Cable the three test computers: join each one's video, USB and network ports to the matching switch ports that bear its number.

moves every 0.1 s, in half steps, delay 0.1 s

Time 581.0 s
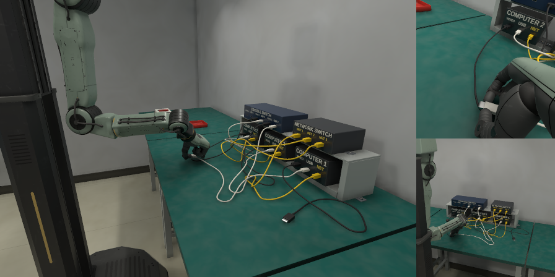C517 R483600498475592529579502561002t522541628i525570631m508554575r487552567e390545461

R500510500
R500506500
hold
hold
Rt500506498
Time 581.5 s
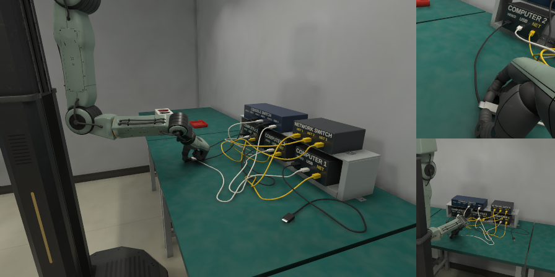C517 R483603498476593529580502561002t522541628i525570631m508554575r487552567e390545461

Rt500502499i500498499
Rt500499500i500501500
hold
Rt501499500i500501500
Ri500501500
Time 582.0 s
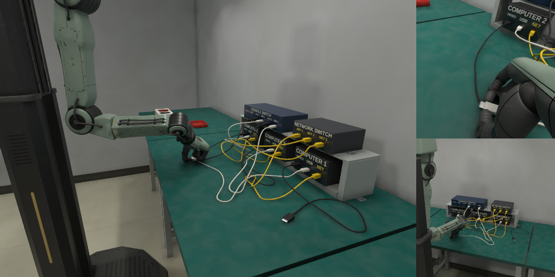C517 R483602497476593529580502561004t521539628i525572631m508554575r487552567e390545461

Rt501497500i500503500
Rt500496500i499504500
hold
Rt500499500i500503500
Rt500501500
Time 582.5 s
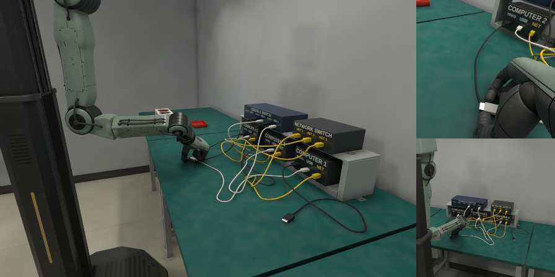C517 R483603497476593529580502561010t522535628i524575631m508554575r487552567e390545461

hold
hold
R500498500500498500500
R500498500500496500500
R500498500500496500500i499500500m500499505r500498504
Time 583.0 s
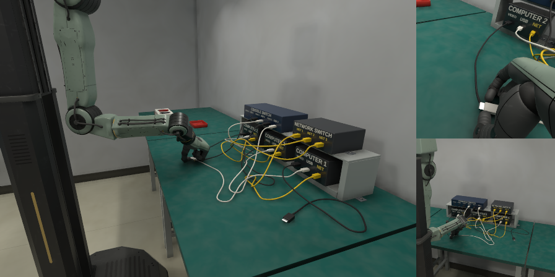C517 R483602497475593529579502561010t522536628i525577631m508554575r487552567e390545461

R501500498m500498508r500498506
R506500496502496501500i499499500m500498509r500499506
R510500491502494501500m500500507r500499507
R512498490501494503500m500501506r500499506
R512498490503494503500r500499504
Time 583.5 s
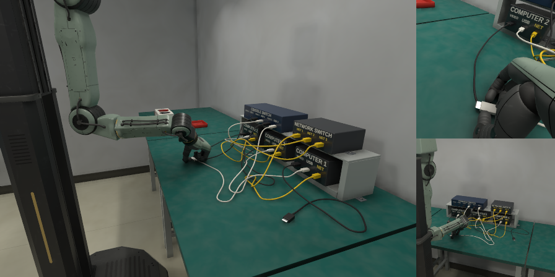C517 R484602496474592528576502565008t522536628i523576631m508552586r487549576e393545461

R508500490503494503500r500499502
R505500493
R503500499
hold
hold
hold
